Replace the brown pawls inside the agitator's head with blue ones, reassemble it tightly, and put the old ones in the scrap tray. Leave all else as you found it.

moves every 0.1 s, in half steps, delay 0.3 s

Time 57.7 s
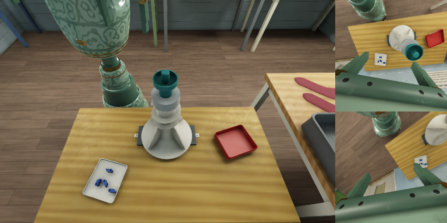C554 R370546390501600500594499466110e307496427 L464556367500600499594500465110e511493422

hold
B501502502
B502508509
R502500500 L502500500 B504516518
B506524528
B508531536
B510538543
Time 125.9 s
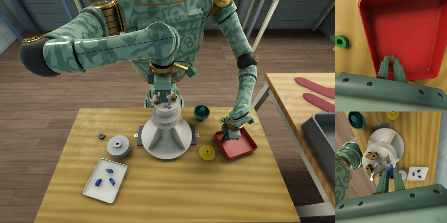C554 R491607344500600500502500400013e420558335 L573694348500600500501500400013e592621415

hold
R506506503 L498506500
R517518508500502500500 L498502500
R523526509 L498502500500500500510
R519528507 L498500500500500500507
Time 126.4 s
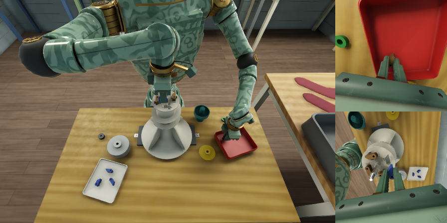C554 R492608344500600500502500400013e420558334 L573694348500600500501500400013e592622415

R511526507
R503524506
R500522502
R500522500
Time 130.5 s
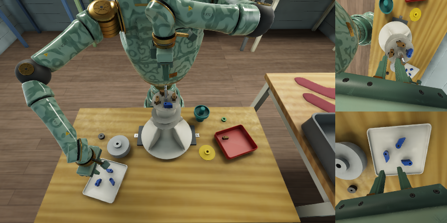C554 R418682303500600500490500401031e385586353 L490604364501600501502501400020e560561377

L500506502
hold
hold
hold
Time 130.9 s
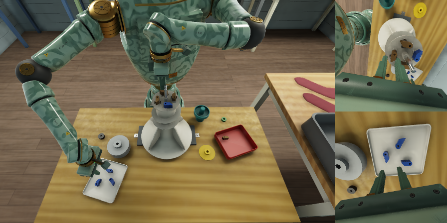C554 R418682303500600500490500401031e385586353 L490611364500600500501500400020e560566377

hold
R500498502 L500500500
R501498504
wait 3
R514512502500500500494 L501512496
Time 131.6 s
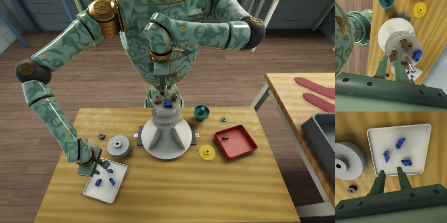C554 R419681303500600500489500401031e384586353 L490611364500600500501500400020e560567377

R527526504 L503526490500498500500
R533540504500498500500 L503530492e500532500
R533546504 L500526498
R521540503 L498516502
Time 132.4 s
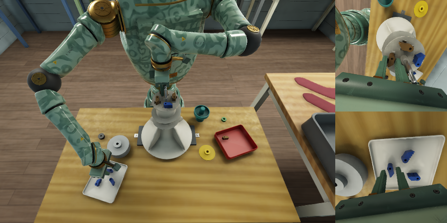C554 R426693304500600500490500400025e392593350 L490618362500600500502500400020e560573377

L500500502498500500480
hold
hold
hold
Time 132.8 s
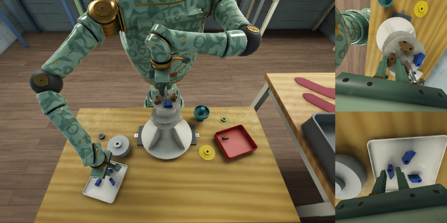C554 R426694304500600500490500400025e392594350 L490618362500600500502500400014e560573377

R500498502500500500475
hold
R500500500
hold
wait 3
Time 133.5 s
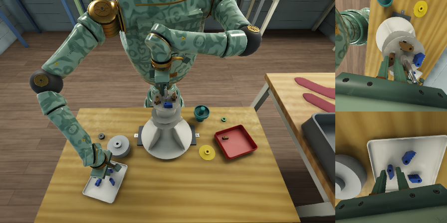C554 R426694304500600500490500400014e392594350 L490618362500600499502499400013e560573377

hold
R500478502 L500482502
R502454502 L500462502
R507430509500498500500 L500448502
R519414518 L502444500
R532408528502498500500 L516442496500494500500
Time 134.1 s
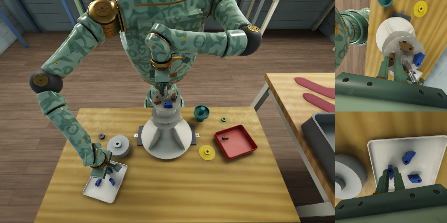C554 R426689304500600500490500400014e390591350 L490614362500600500502500400013e560569377

R541410537502498500500 L535444491502488500500e527462508
R546410542 L562454483502486500500
R548410542502498500500 L587468474500484500500
R548410542502496500500e494468501 L597492472500480500500
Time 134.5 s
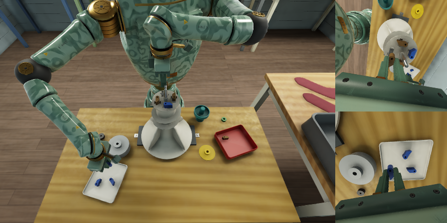C554 R431673309500600500492500400014e384582353 L492603362500600500505500400013e563560378

R548410542e499466496 L595518473500480498500
R546410540 L586548476500480498500
R546410540502498500500 L574570480500482500500
R548410542 L566582483500482500500
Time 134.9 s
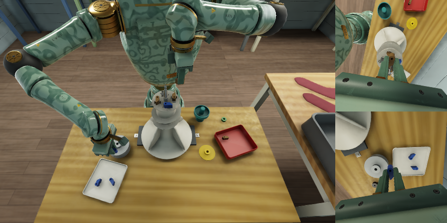C554 R441653318500600499494499400014e382575354 L511599356499600500519500402013e578559383

R548410542502498500500 L562582483500482498500e539572523
R548412544502496502500 L562582483500484498500
R553414547 L564584483500484500500
R560422552500498500500 L564584483498482500500
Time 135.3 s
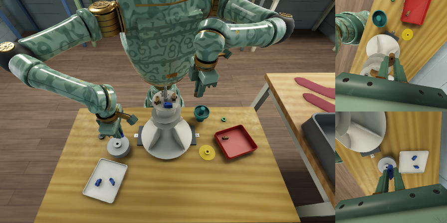C554 R452631328500600500496500400014e383570352 L528616351500600500534500406013e589573388

R564432558 L562582483498482500500
R571444561502498500500 L562582483500482498500
R575454564502496500500 L562582483500482498500
R578466570 L564582481498484500500e509558533
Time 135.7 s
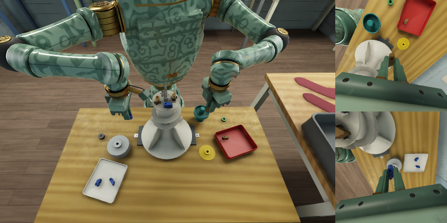C554 R462616337500600499498499400014e392563346 L540633347500600500544500410013e596587395

R579474572500498498500 L562582481498484500500
R578478570502496498500 L562582483498482500500
R572484565 L562582481498482500500
R551502547502498500500 L562582481498482500500
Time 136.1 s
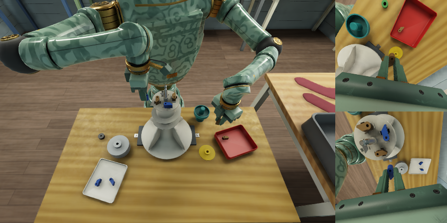C554 R480607353500600499500499400014e410558337 L556653343500600501557501418013e598599401

R528516526 L560582482498484498500
R512516511 L552584483498484498500
R503506504 L542586484498488500500
L525578491498492500500
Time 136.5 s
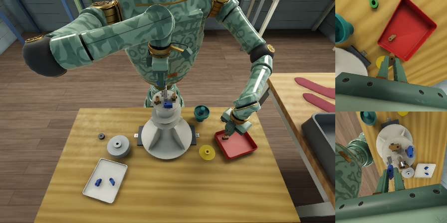C554 R490606363499600500501500400014e425558334 L568669339499600501566501425013e596607405

L507566495
L498550498
L498532498
L498516498
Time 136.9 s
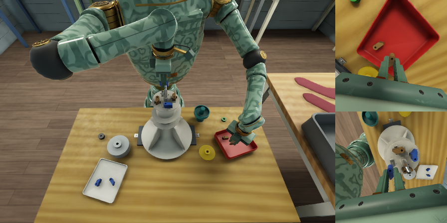C554 R491608364500600501501501400014e426559333 L577688337500600501572501431013e590613404

hold
hold
hold
hold
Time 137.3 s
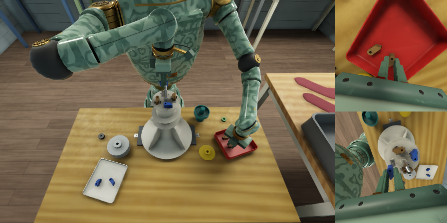C554 R491608364500600500501500400014e426559333 L576694337500600500572500431013e587615404

R499514496
R499528492 L498500498500500500510
R499532492 L498500498500500500507
R499526496
R500522500 L498498500498500500500
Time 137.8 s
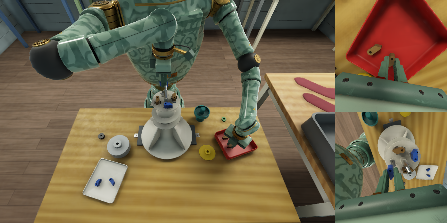C554 R491610363500600501501501400014e425561333 L576694337500600500572500431019e587615404

R498522500
R498522500
R500520502 L500498500
R500510502
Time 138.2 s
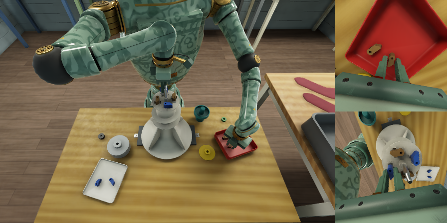C554 R491616362500600501501501400014e425564333 L576694337500600500572500431020e587615404

hold
hold
R500504500
R500502500500502500510
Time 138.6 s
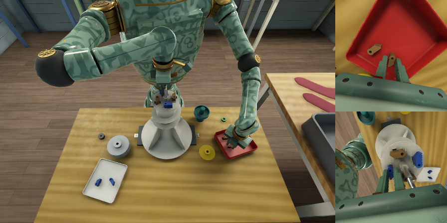C554 R491618362500600500501500400014e425565333 L576694337500600500572500431020e587615404

R500500500500502500506
hold
hold
R500496502 L500496500
R500482502 L500478502
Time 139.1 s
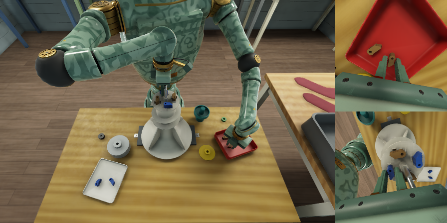C554 R491618362500600500501500400020e425565333 L576694337500600500572500431020e587615404

R500464500 L498456502
R500442502500506500500 L494432499500494500500
R498426498500512500500 L481418497500486500500
R486420484500518500500 L455418494500482500500
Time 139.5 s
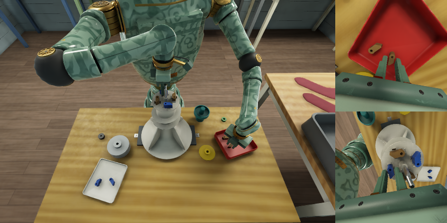C554 R491615362500600500501500400020e425563333 L576689337500600500572500431020e590613405

R469428466500524500500 L430426491502482500500
R448470447500524500500 L417430487502484500500
R434516432500522500500 L415432487500484500500
R432546431500520500500 L417432487500484500500
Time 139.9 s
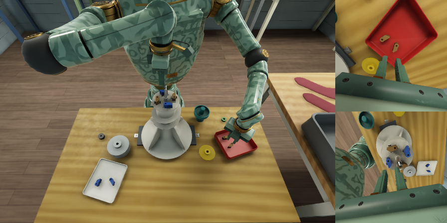C554 R488599359500600500488500401020e420554335 L567672335500600500580500439020e592608403

R436558434498520500511 L419432487500484500500
R443570439498520502500 L420432489500482500500
R448580445498520502500 L418432489500482500500
R450584448498518500500 L417432487500484500500
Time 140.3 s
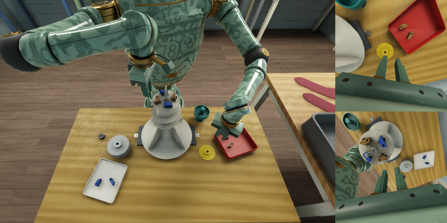C554 R474606344501600501472501404031e402559340 L549657332500600500586500449020e587602394

R450584448498518500500 L417430487500484500500
R450584448498518500500 L420430489500482500500
R451584450498520500500 L420432489500482500500
R453584450498520500500 L420432489500484502500
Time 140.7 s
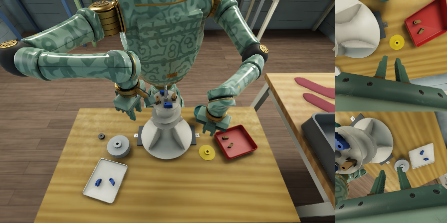C554 R462625330500600500457500410031e392568345 L529640330501600500593499462020e577592385

R450584448500518500500 L420432489498484500500
R450584448498518500500 L418432493498482500500
R450584448498520500500 L417434501500482500500
R453584450498520500500 L420438519500482500500
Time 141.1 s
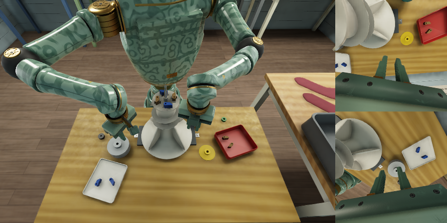C554 R453641320500600501446501416031e388575349 L514628327500600500596500473020e564580379

R453584450498518500500 L423444541498482500500
R453584450498518500500 L432456562498482502500
R455582450498518500500 L440466577500482502500
R457578451498518500500 L447474582500484500500
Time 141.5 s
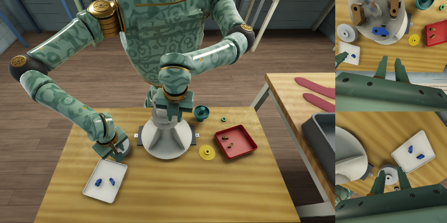C554 R443659309500600501434501425031e387582350 L496614331501600500599499487020e552569376

R459572455498516500500 L454482577500486500500
R469556466498512500500 L469500555500490502500
R481538476496508501500 L484518530502494502500
R492520487 L495516511e500518498
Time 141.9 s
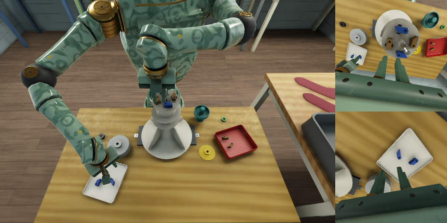C554 R433676298500600501424501435031e392589348 L484608348501600499600499499020e550560377

R497508496498502500500 L499506504
hold
R500498502
hold
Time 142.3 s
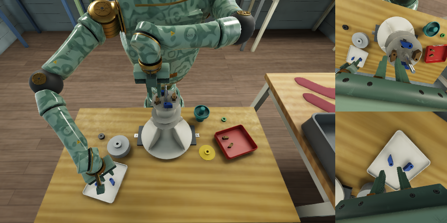C554 R430682295500600500422500438031e394592348 L482611352500600500600500502020e550562376

hold
R505514495500500500494 L508514501
R509528491 L512528500
R511540490 L510530501
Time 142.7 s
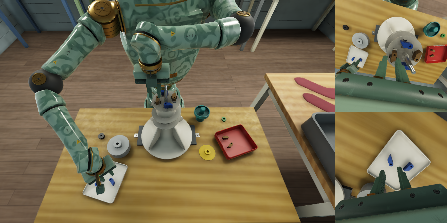C554 R430681295500600500421500438031e394592348 L482611352500600500600500502020e550562376

R511544490500498500500 L504526501
R505538495 L500514502
R502526500 L500504500
R500512500 L500500500
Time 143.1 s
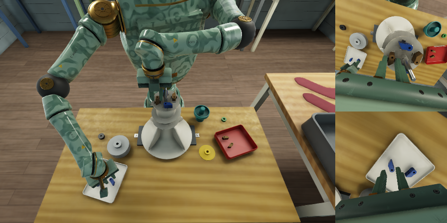C554 R432690293500600500422500438025e400597346 L484617352500600500600500502020e552566376

hold
hold
L500498502500500500480
L500500502
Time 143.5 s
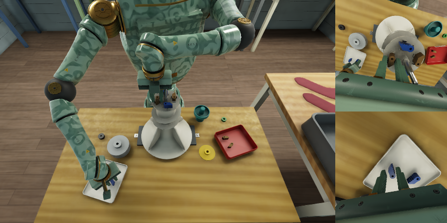C554 R432693292500600500422500438025e402600346 L484618352500600500600500502020e552567376

hold
R500500500
R500500500500500500475
hold
R500500502
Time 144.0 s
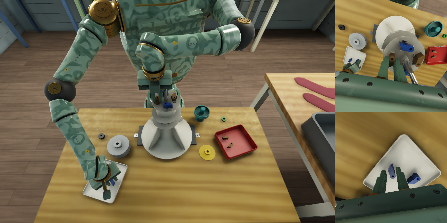C554 R432693292500600500422500438025e402600346 L484618352500600500600500502013e552567376

hold
hold
hold
R500480502500502502500 L500480500
R502458502500504502500 L500460500
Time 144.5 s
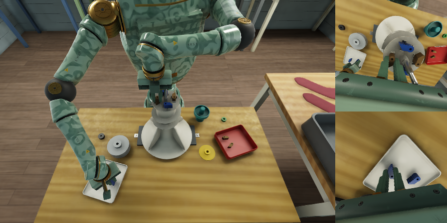C554 R432693292500600500422500438013e402600346 L484618352500600500600500502013e552567376

R507432509500510500500 L500442502
R517418522500514500500e462448503 L500432502
R530414538500516500500 L508416501
R541418549502516500500 L522410501e514442512
